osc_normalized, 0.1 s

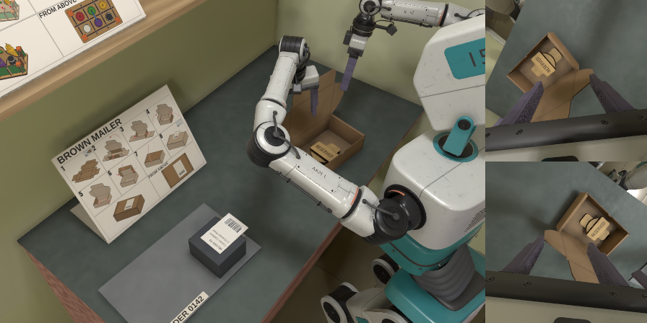R 537 -136 227, -3 18 -98, -58 80 16, 88. L 499 110 226, 2 -18 -98, 42 89 -15, 95. Base. Camera -247 830 1130, 56 -39 -74, -58 -82 0

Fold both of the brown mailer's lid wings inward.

[0.040, 0.033, -0.002, 0.010, 0.010, -0.046, -0.49, 0.062, -0.001, 0.002, -0.015, 0.014, 0.063, -0.48, 0.000, 0.000, 0.000]
